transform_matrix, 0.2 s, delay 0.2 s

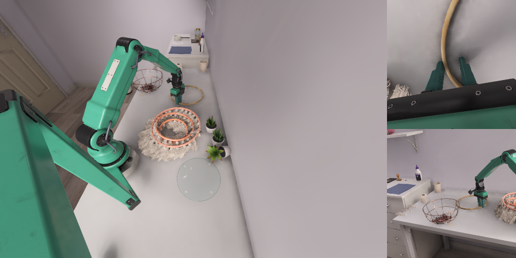R 528 166 14, 0 0 -100, 96 28 0, 30. Camera 37 -465 585, 48 47 -74, 70 -72 0
matrix: -0.285 0.959 0.000 0.528 0.959 0.285 0.000 0.166 0.000 0.000 -1.000 0.014; gripper: 0.030

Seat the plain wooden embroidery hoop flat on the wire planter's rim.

matrix: -0.285 0.959 0.001 0.528 0.959 0.285 0.000 0.166 0.000 0.001 -1.000 0.013; gripper: 0.000
